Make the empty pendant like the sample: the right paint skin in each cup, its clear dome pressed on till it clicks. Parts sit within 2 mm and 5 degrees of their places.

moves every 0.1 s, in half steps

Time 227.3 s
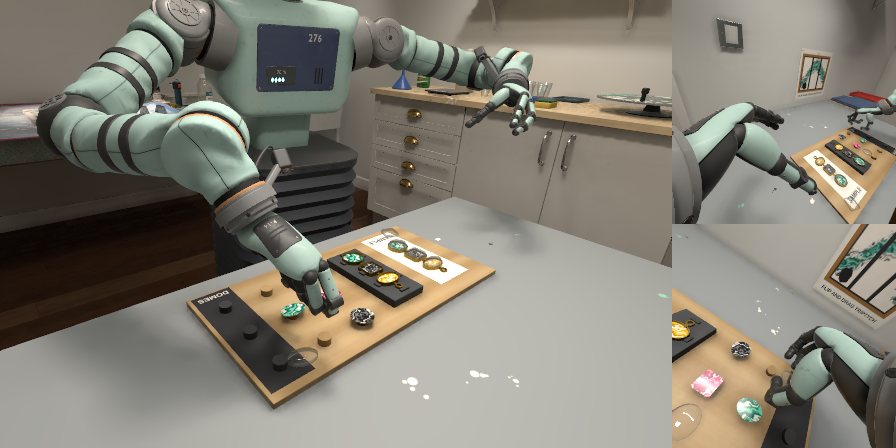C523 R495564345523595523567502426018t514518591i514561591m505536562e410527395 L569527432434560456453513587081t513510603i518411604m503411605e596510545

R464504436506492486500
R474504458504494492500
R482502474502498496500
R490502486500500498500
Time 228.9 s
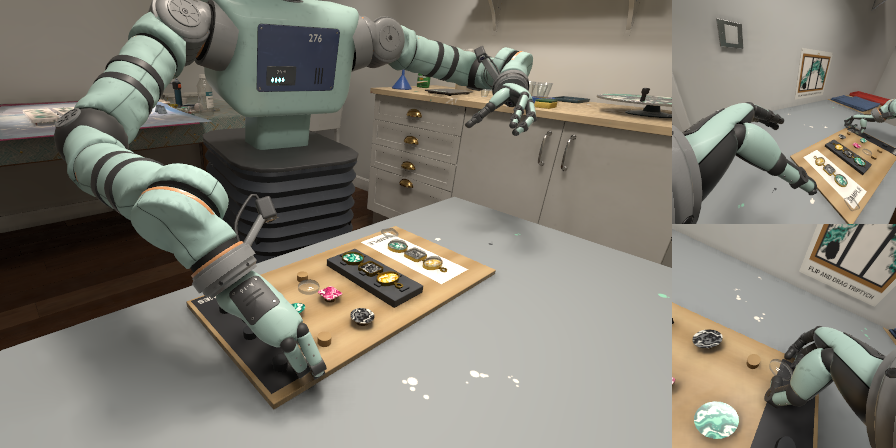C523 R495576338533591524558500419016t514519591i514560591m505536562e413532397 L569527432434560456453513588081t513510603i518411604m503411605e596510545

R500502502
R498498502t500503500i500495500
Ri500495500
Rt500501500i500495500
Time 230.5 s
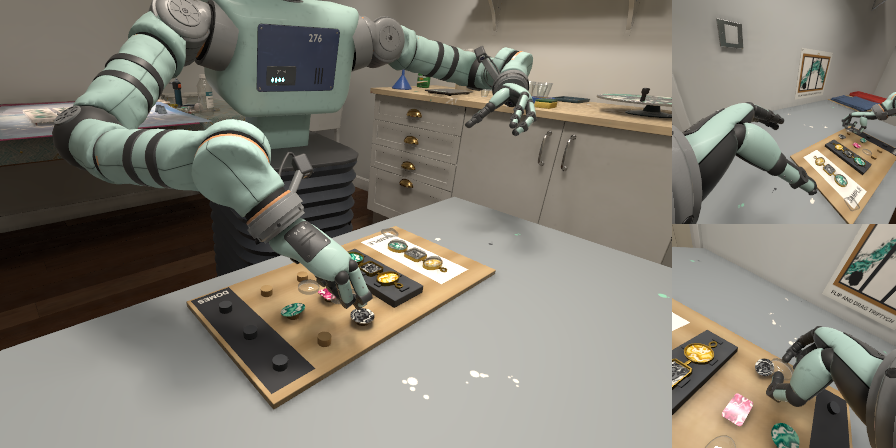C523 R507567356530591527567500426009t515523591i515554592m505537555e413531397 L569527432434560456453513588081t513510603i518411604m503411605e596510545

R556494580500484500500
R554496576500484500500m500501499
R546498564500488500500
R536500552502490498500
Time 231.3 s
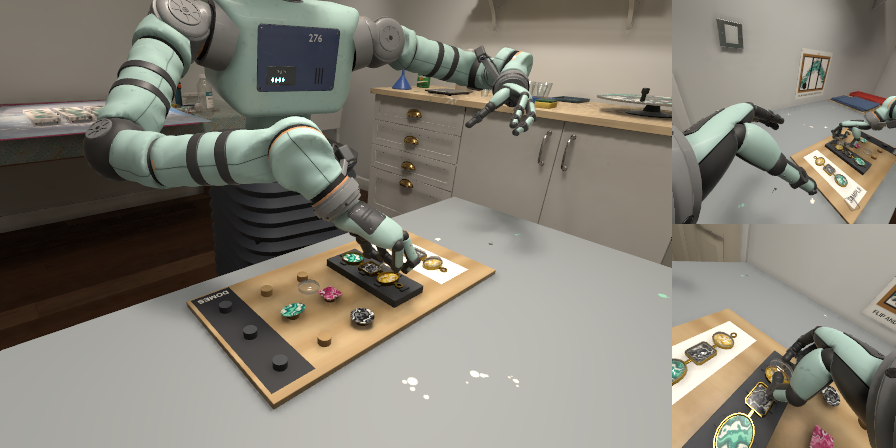C523 R522568376526591531577500436010t515523591i515554592m505537553e421535398 L569527432434560456453513588081t513510603i518411604m503411605e596510545

hold
R498498500
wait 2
R496506502
R496516500
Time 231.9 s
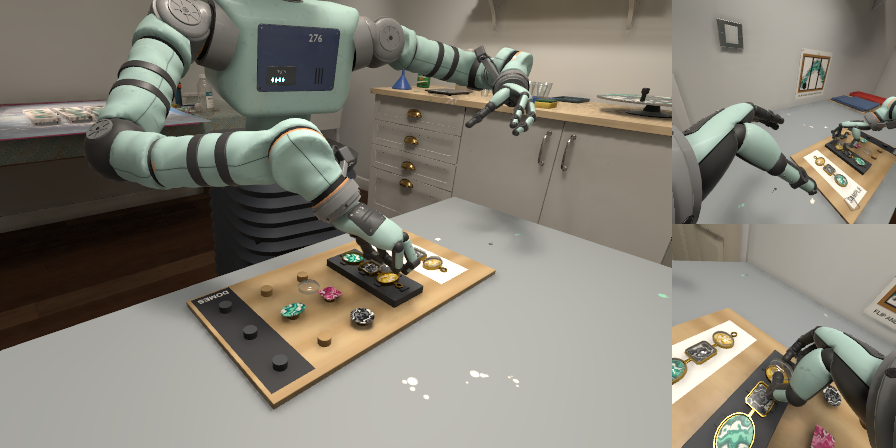C523 R521569376526591531577500436010t515523591i515554592m505537553e421536399 L569527432434560456453513587081t513510603i518411604m503411605e596510545

R498514500
R498510502t500506498i501494498
Rt500502499i500498499
Rt500499500i500501500
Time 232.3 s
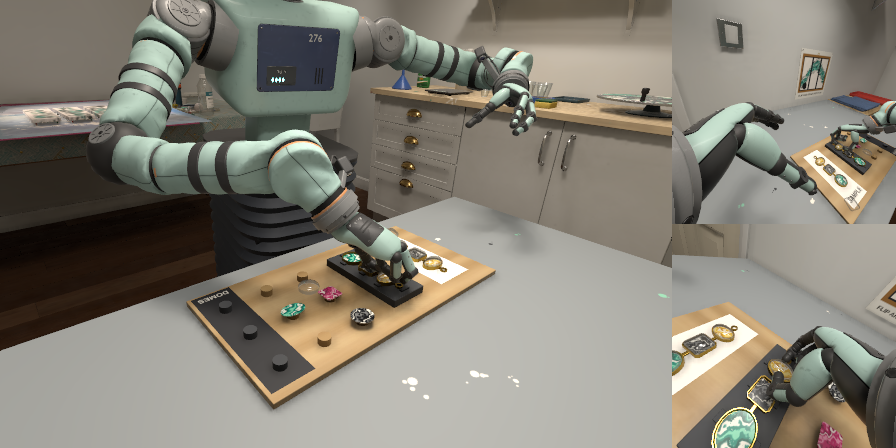C523 R521572375526591531577500436010t514524591i515554592m505537553e421537400 L569527432434560456453513588081t513510603i518411604m503411605e596510545

Rt500498500
Rt500497500i500502500
Rt500497500i500503500
Rt500497500i500503500
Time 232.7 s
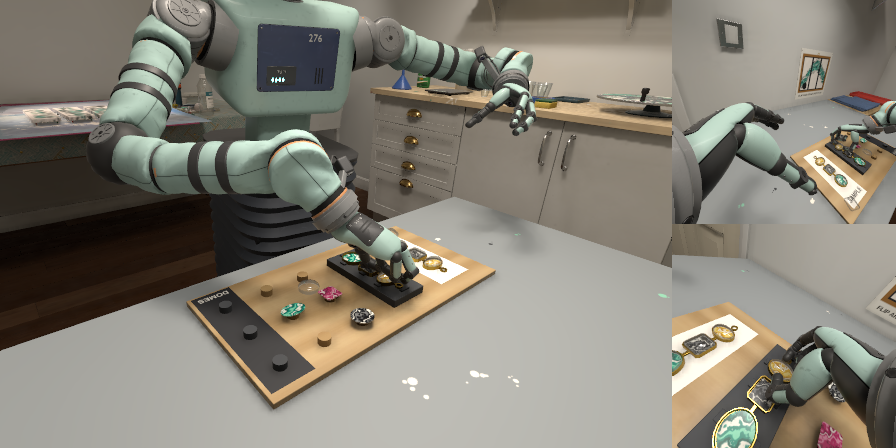C523 R521572376526591531577500436014t514521590i515556592m505537553e421537400 L569527432434560456453513588081t513510603i518411604m503411605e596510545

Ri500503500m500499503
Rm500500505
Rm500500505
Rm500500505
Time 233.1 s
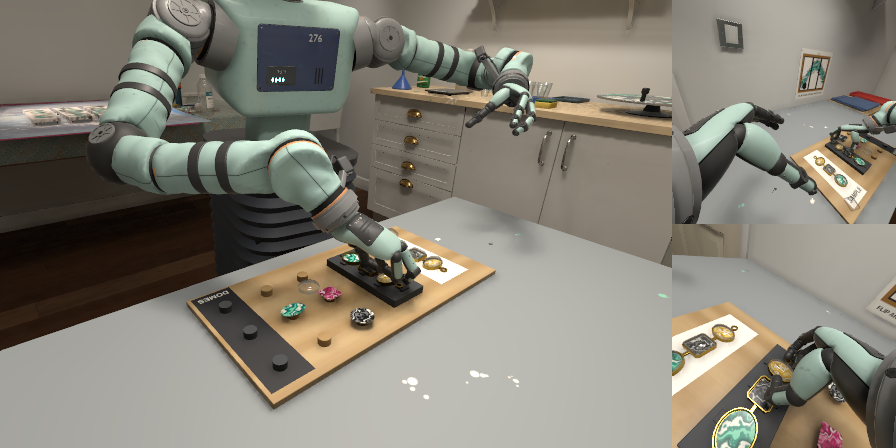C523 R521572376526591531577500436017t514519590i514559592m505537558e421537400 L569527432434560456453513588081t513510603i518411604m503411605e596510545

Rm500500504
Rm500500503
Rm500500502
hold
R498496500
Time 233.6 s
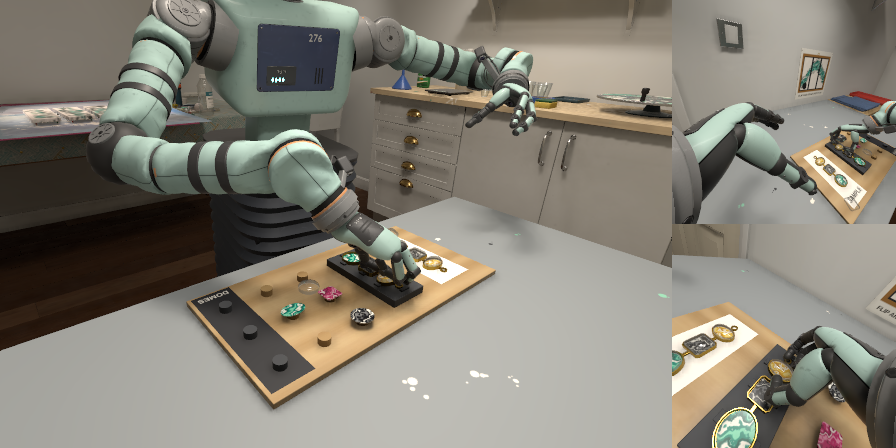C523 R521572376526591531577500436017t514519590i514559592m505537562e421537400 L569527432434560456453513588081t513510603i518411604m503411605e596510545

R498488500
R500480504500496500500t499498500i499503499
R504476518502484498500
R506474536506472496500
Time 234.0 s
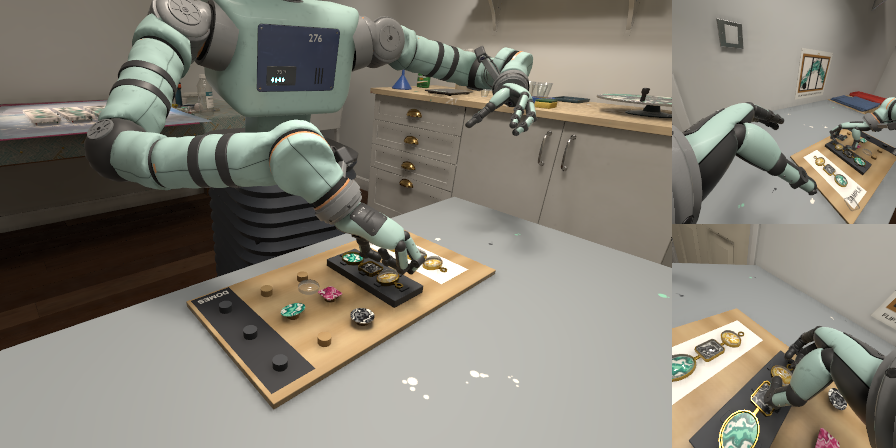C523 R522568378524591534582500443019t514517590i514561591m505537562e422536399 L569527432434560456453513588081t513510603i518411604m503411605e596510545

R512480552510458494500i500501500
R516484566512446494500
R518490570514440494500
R520494572514440496500
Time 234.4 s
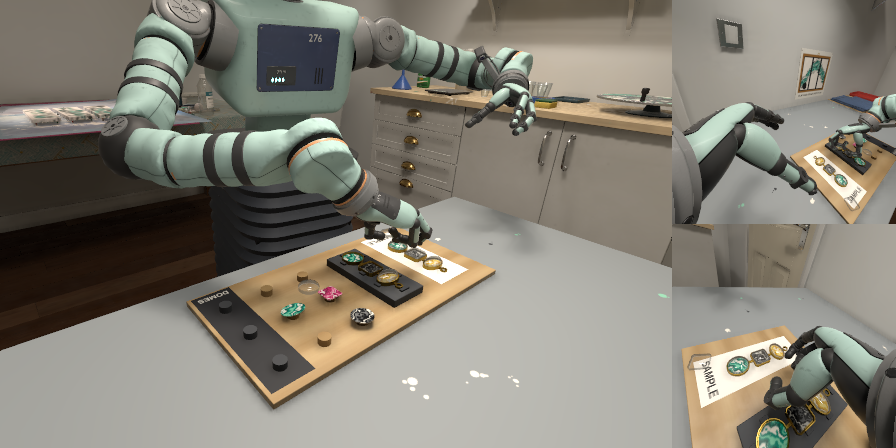C523 R526566393510586550598500480020t514517590i514562591m505537562e427534398 L569527432434560456453513587081t513510603i518411604m503411605e596510545

R520496572514440498500
R520496570514442500500
R516500560512452500500
R512502548510462502500
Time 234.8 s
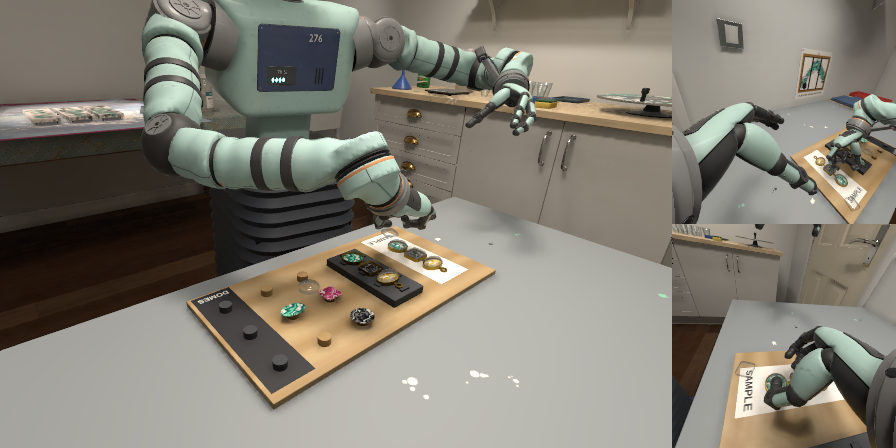C523 R529566407489581558598500520020t513517590i514562591m505537562e441533399 L569527432434560456453513588081t513510603i518411604m503411605e596510545

R508502534506474502500
R504502522504482500500
R500502512502490500500
R498502506
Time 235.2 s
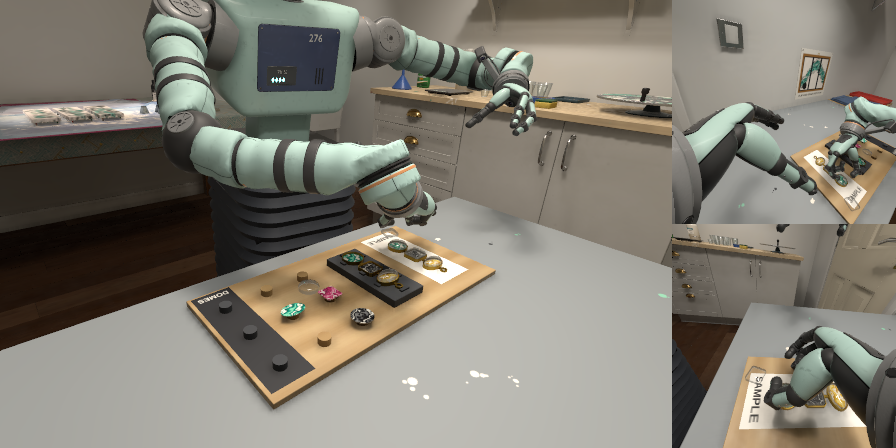C523 R530567412481579558595500532020t513517590i514562591m505537562e448532401 L569527432434560456453513588081t513510603i518411604m503411605e596510545

hold
hold
hold
R492508518500496500500
R486522536500492500500
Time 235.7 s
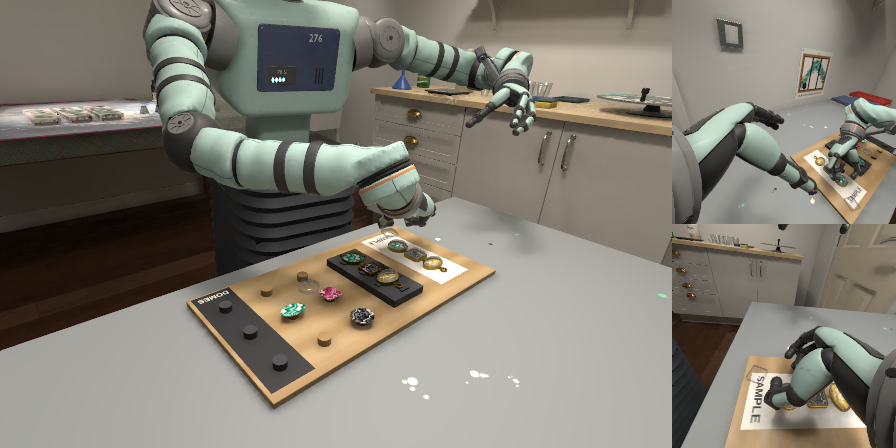C523 R530568413480579558594500533020t513517590i514562591m505537562e448533402 L569527432434560456453513588081t513510603i518411604m503411605e596510545

R486528540500492500500
R486530534500492500500
R488522524500494500500
R492512516t500503500i500498500
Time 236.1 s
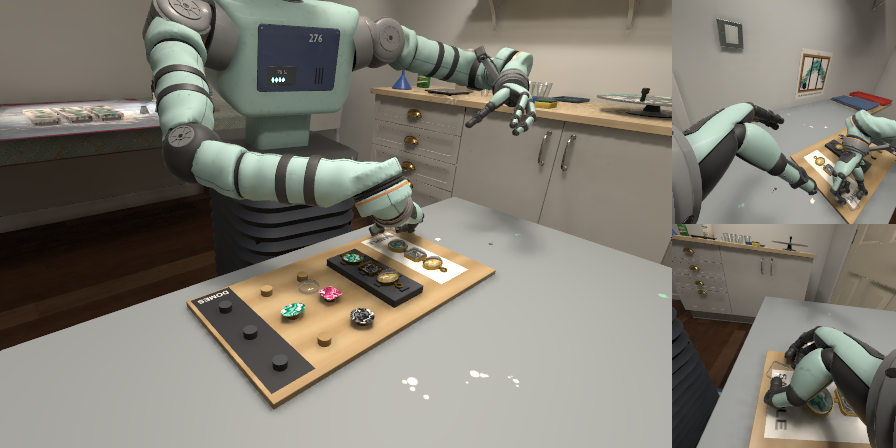C523 R527575420477579557592500538020t513517590i514562591m505537562e446538404 L569527432434560456453513588081t513510603i518411604m503411605e596510545

R496506506t501505500i501495500
hold
Ri501495500
Rt500502500i500495500
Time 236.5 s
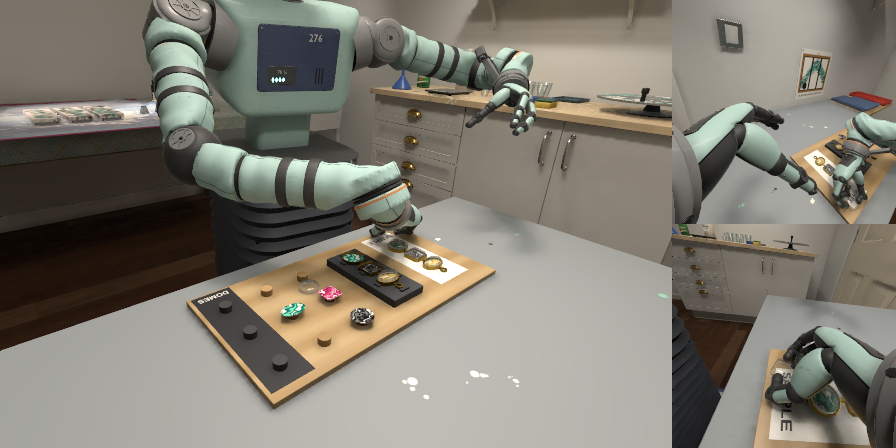C523 R527576421477579557592500538013t514521591i515557591m505537562e446538405 L569527432434560456453513588081t513510603i518411604m503411605e596510545

R496498502
Rt500498500i499500500
Rt500501499i500498499m500500499
R498498500t500503498i501496498m500500497
Rt500504499i501495499
R498496500t500504499i501495499m500500497
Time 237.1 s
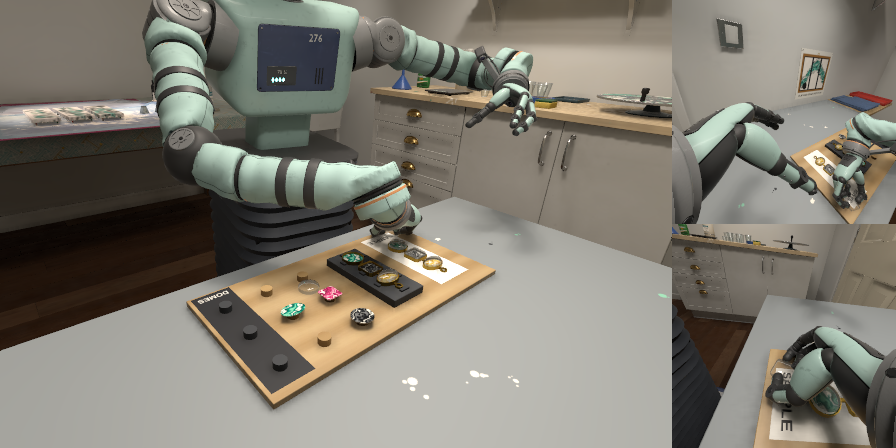C523 R527576421477579557592500538012t514522590i515555591m505537560e446538405 L569527432434560456453513588081t513510603i518411604m503411605e596510545

R498488500t500505498i501494498m500500497
R496480500500502500500t500503499i500496499
R494478494500514500500i500496498m500500497
R492480486500530500500
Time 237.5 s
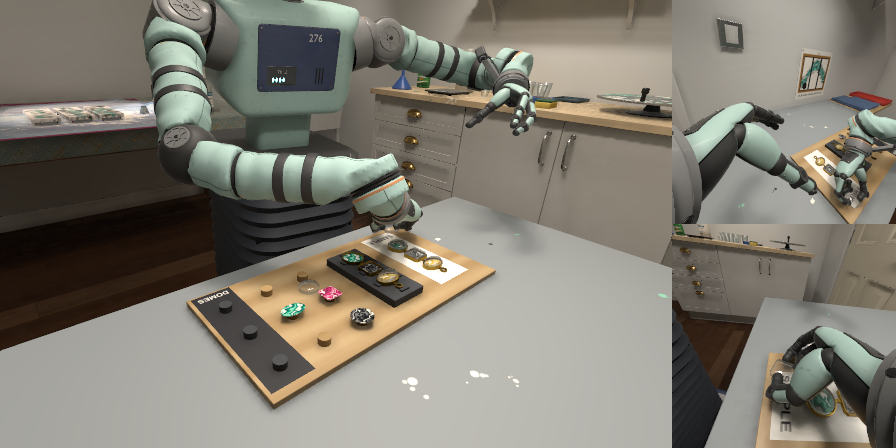C523 R527573420479579558594500534012t514522591i514555592m505537557e444538404 L569527432434560456453513588081t513510603i518411604m503411605e596510545

R488482478502544500500
R484484474502554498500
R484488472500558498500e430522506
R486490472500558500500t500504498i501495498m500501499e438520510
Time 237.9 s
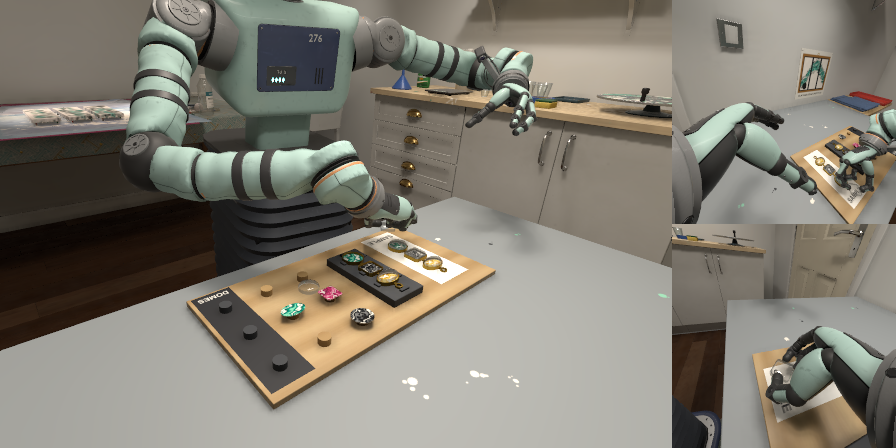C523 R525570415503579561600500495012t514522591i514555592m505537555e429541403 L569527432434560456453513588081t513510603i518411604m503411605e596510545

R486490474500558500500t500505498i501494498m500501498e444516512
R486490474500558500500i501493497
R486492474500558500500t500506497
R486494474500558498500t500507497i501492496m500500499
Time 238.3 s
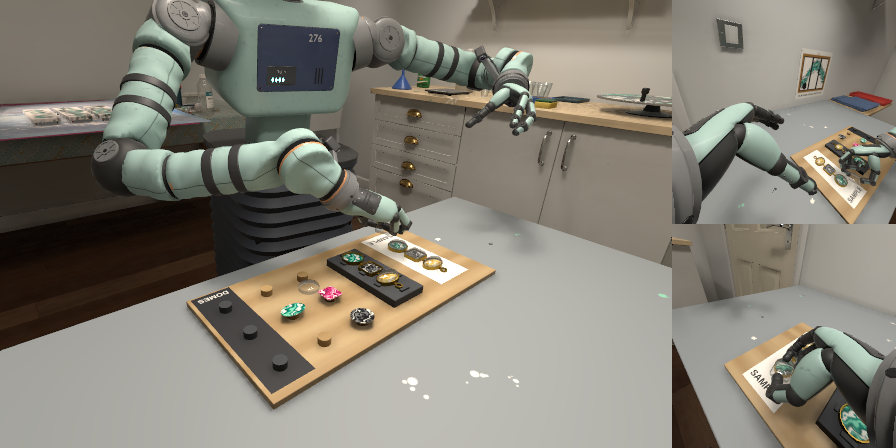C523 R523569408529579554588501452012t514522591i514555592m505538554e417544406 L569527432434560456453513588081t513510603i518411604m503411605e596510545

R486494476500558498500e478536538
R488494476500558500500e492542546
R488494476500558502500e504542550
R488494476500558502500
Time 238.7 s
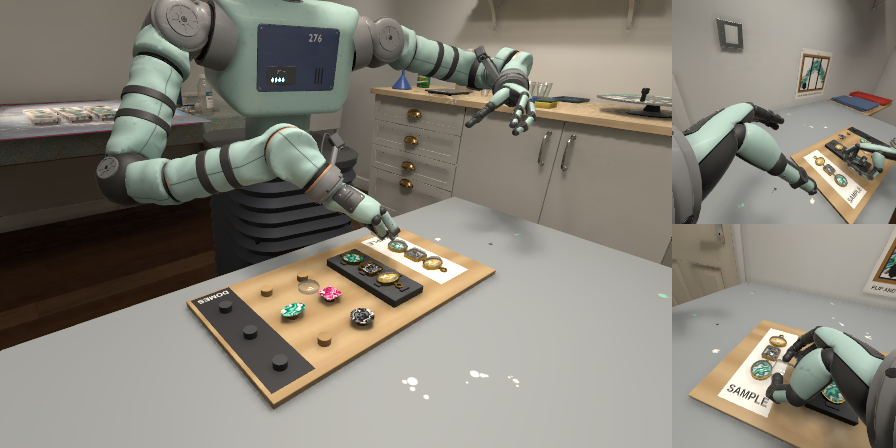C523 R521568402550579537559500419012t514522591i514555592m505538553e414553415 L569527432434560456453513588081t513510603i518411604m503411605e596510545

R490496476498558500500
R490496476498560500500
R490496478500560502500
R490498476500560502500
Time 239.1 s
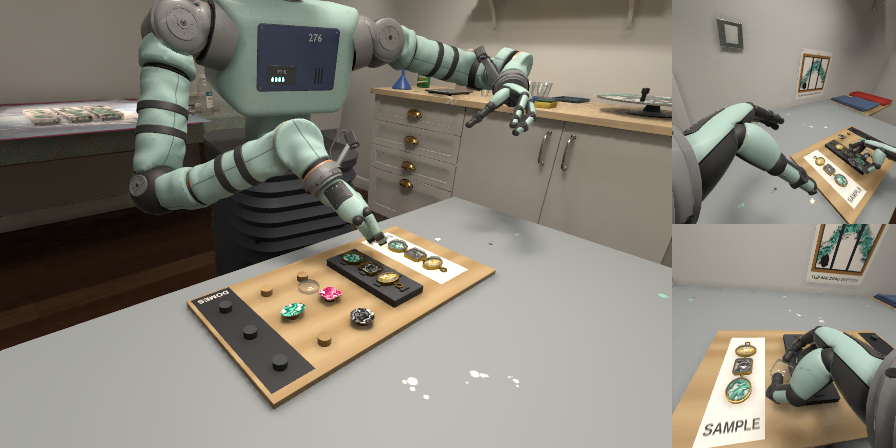C523 R519567395561578511518501402012t514522591i514555592m505538553e421562428 L569527432434560456453513588081t513510603i518411604m503411605e596510545

R492498478498558502500e558522552
R492498478500558502500e554508526
R492498478500560502500e552498506
R494498476498560502500e562498516
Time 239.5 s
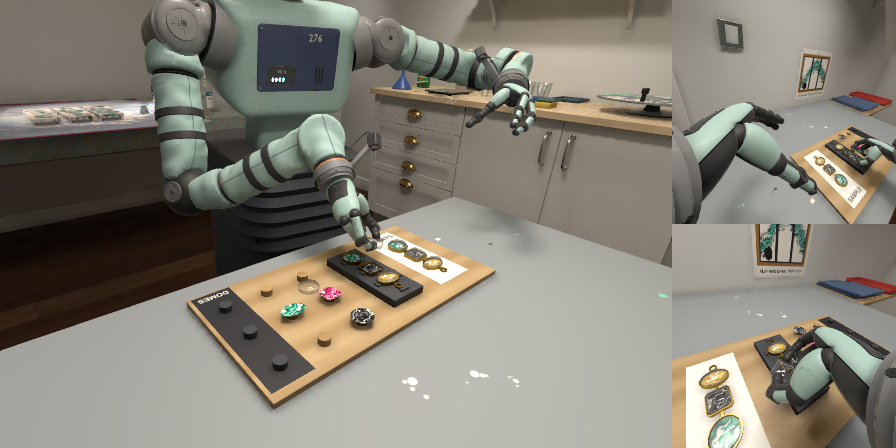C523 R518567389560578484473501404012t514522591i514555592m505538553e432564435 L569527432434560456453513587081t513510603i518411604m503411605e596510545

R494498476498558502500e574498534
R496498478500556502500e576492536
R496500482500550502500e564486520
R496502488500538502500e546484502
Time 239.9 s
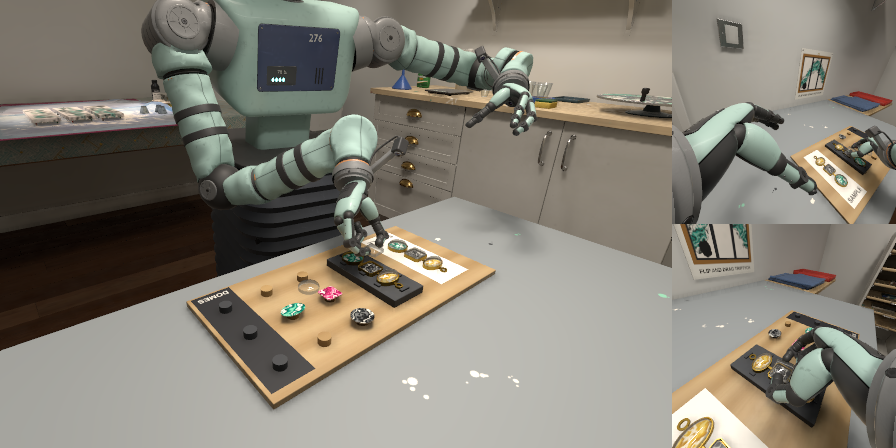C523 R516567383548578460436500423012t514522591i514555592m505538553e446563442 L569527432434560456453513587081t513510603i518411604m503411605e596510545

R496502492500526502500t500506497i501493497e532488496
R498500494500518500500t500503498i501495498e522490496
R498500498500510500500i501496498
R498500500m500500501e504496490
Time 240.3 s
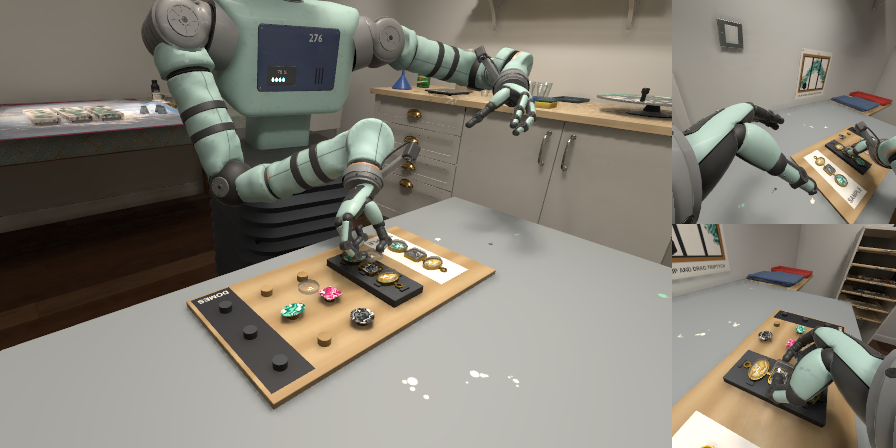C523 R516567381541579454425500434012t514522591i515555592m505538553e451561442 L569527432434560456453513588081t513510603i518411604m503411605e596510545

R498500500e500498488
Re502498494
hold
hold
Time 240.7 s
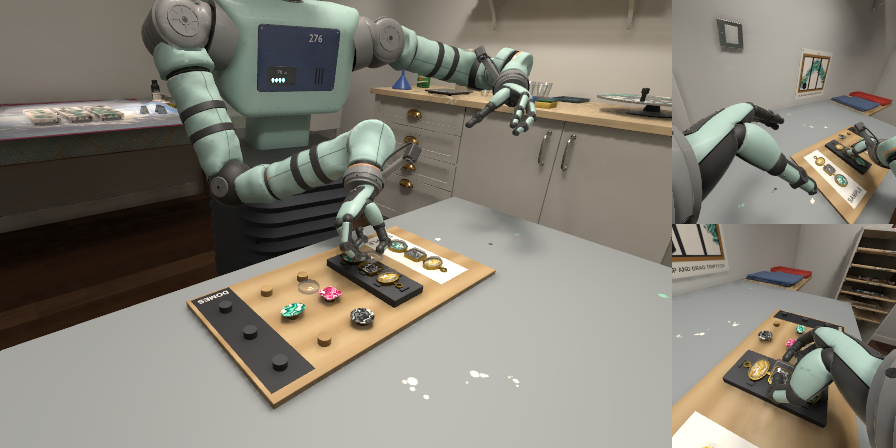C523 R516568381541579454425500434012t514522591i515555592m505538554e450561440 L569527432434560456453513588081t513510603i518411604m503411605e596510545

R498506502500498500500
R498516500502494500500e484500484
R496514500e484500484
R496508500t500502499i500497499m500500501
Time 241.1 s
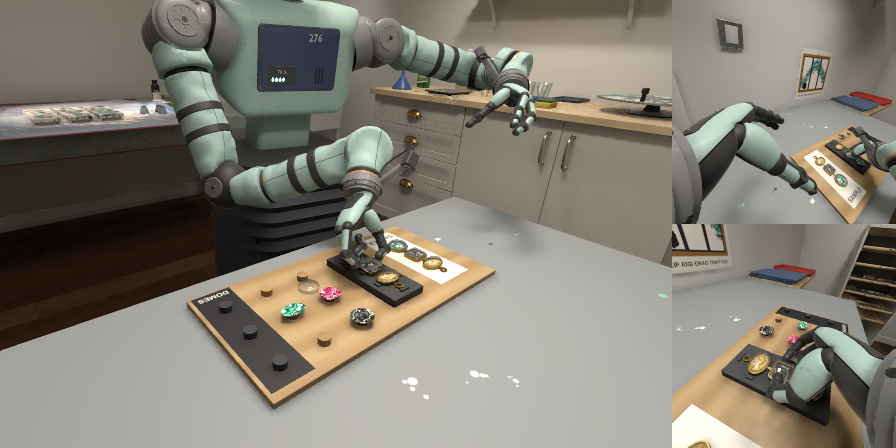C523 R516571381542579455427500432012t514522591i515555592m505538554e448561439 L569527432434560456453513588081t513510603i518411604m503411605e596510545

R498504500t500501500i500499500
Rt500499500i500501500m500500499
Rt500498500m500500499
Rt500497500i500502500
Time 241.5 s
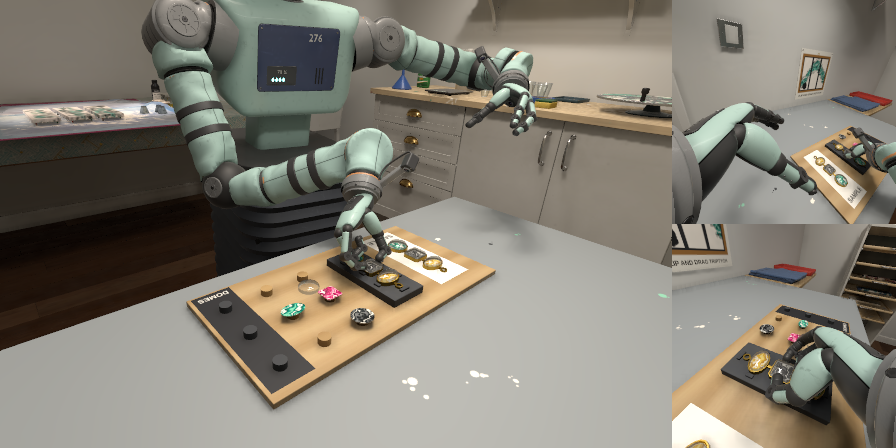C523 R516572381542579455427500432014t514521591i515556592m505538553e448561439 L569527432434560456453513587081t513510603i518411604m503411605e596510545

Rt500497500i500503500
Rt500497500i500504500m500500502
Ri499503500m500499505
Rm500499506
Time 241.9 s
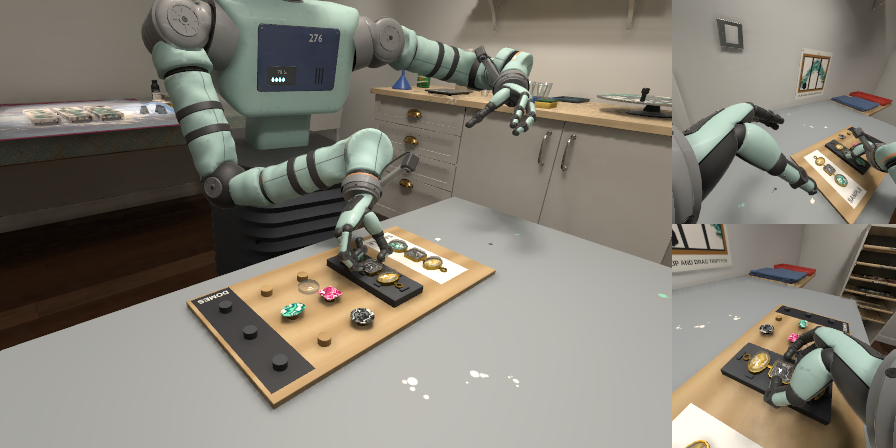C523 R516572381542579455427500432018t514518591i514560592m505537555e448561439 L569527432434560456453513588081t513510603i518411604m503411605e596510545

Rm500499506
hold
Rm500500503
hold
hold
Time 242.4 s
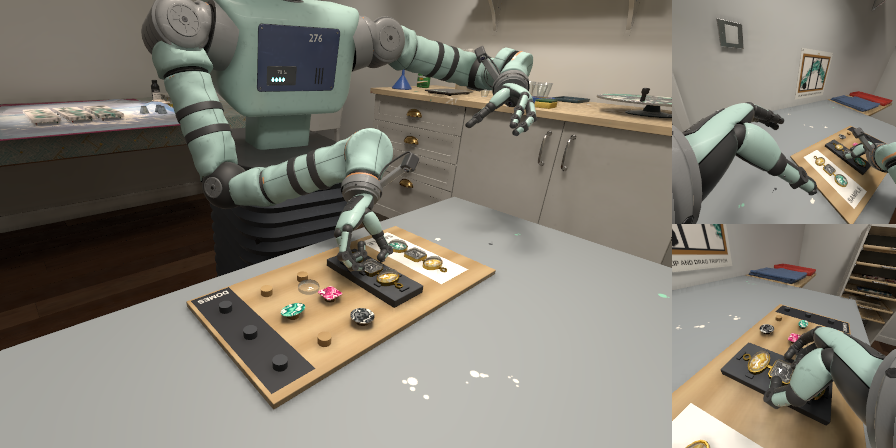C523 R516572381542579455427500432019t514518591i514560592m505537562e448561439 L569527432434560456453513587081t513510603i518411604m503411605e596510545

R498488502
R492478500t499498500i499503500
R472472498498496498500t499497500i499504500
R446472496498492500500
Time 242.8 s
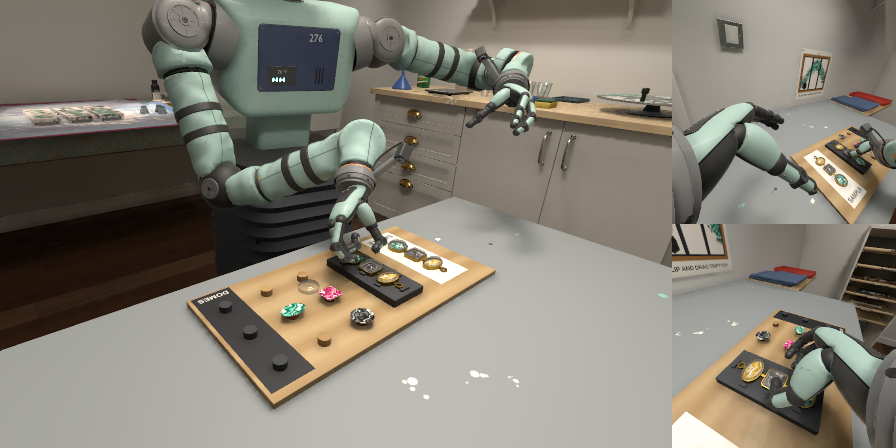C523 R512567380543579456428500430022t513515591i513563592m505537562e446562439 L569527432434560456453513588081t513510603i518411604m503411605e596510545

R416478494500490500500e426518492
R398488490500488500500e402518490
R406496492500488500500e404512494
R424502494500490500500
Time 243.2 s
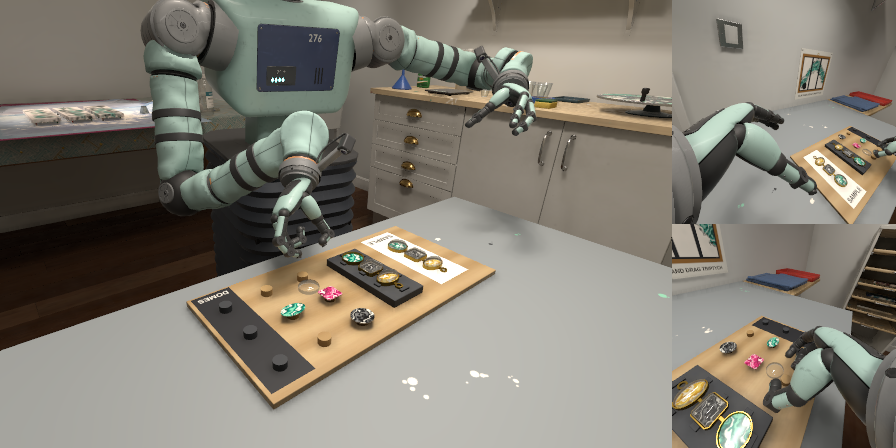C523 R492565379547579460435500424024t513515591i513564592m505537562e427566438 L569527432434560456453513588081t513510603i518411604m503411605e596510545

R448504496500492500500
R468506498
R482504498
R492502500500500500500
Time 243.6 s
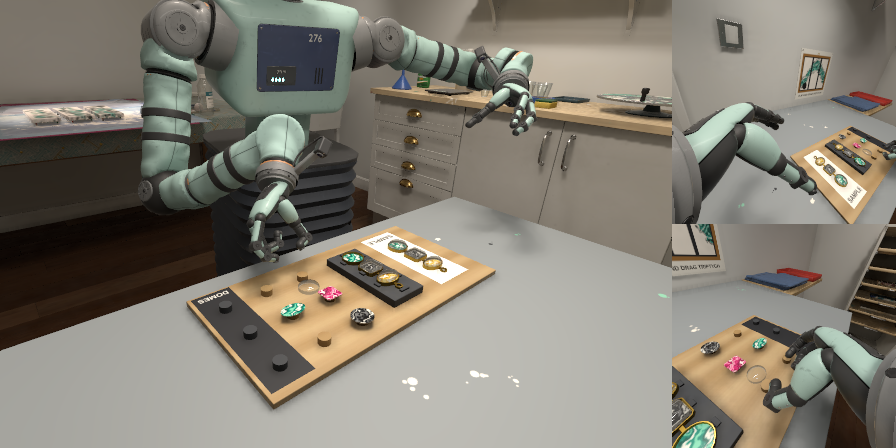C523 R486567378548579461437500422024t513515591i513564592m505537562e418566438 L569527432434560456453513587081t513510603i518411604m503411605e596510545

hold
R498498500
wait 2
R510510488500496500500
R524522476500494500500
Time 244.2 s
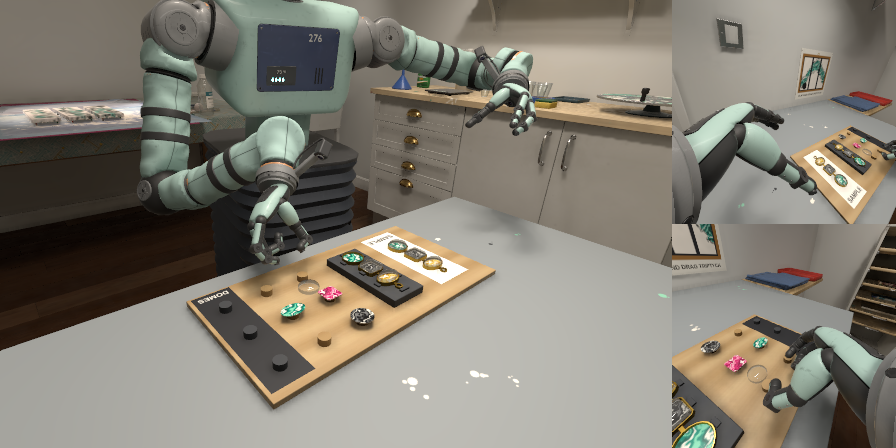C523 R487568377548579462438500421024t513515591i513564592m505537562e417565437 L569527432434560456453513587081t513510603i518411604m503411605e596510545

R528530476500494500500e502486466
R526530480500492500500
R516522484
R508512492t500503500i500497500
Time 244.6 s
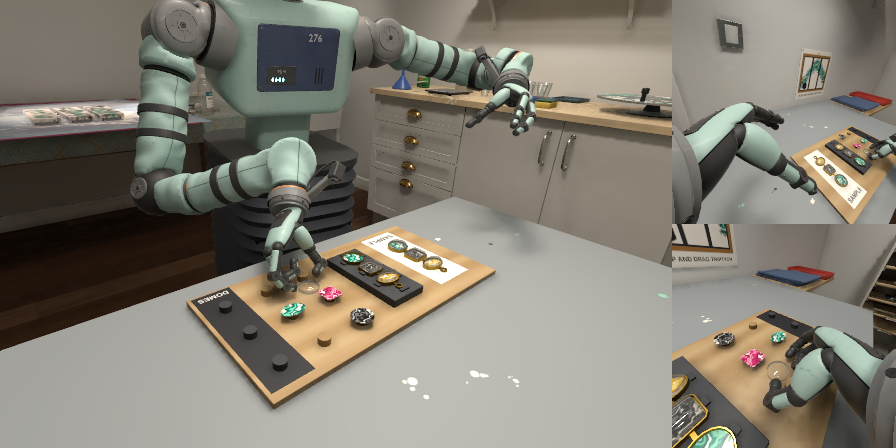C523 R493575372550579464442500419024t513515591i513564592m505537562e418563431 L569527432434560456453513587081t513510603i518411604m503411605e596510545

R504504498t501505500i501495500
R500500500i501495500
Ri501495500
Rt500502500i500495500
